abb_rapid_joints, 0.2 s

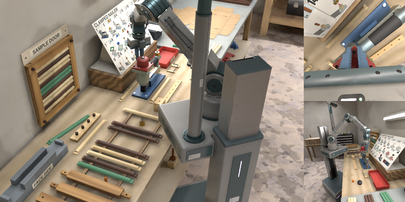R joints -55 42 -47 100 37 55 -16, 543 194 190, 0 0 -100, 15 -99 0, 13. Torso joints 533. Base. Camera -1114 654 1179, 77 -24 -59, -31 -95 -1
MoveAbsJ [-55.2,41.8,-47.4,99.8,36.7,55.2,-15.6], vmax, fine, tool0;
g_MoveTo 12.8;
Set_torso [532.7];
Set_base [0.0,0.0,0.0];

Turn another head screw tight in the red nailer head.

MoveAbsJ [-50.9,39.0,-40.1,99.9,30.7,52.6,-39.8], vmax, fine, tool0;
Set_base [-0.1,0.0,0.0];
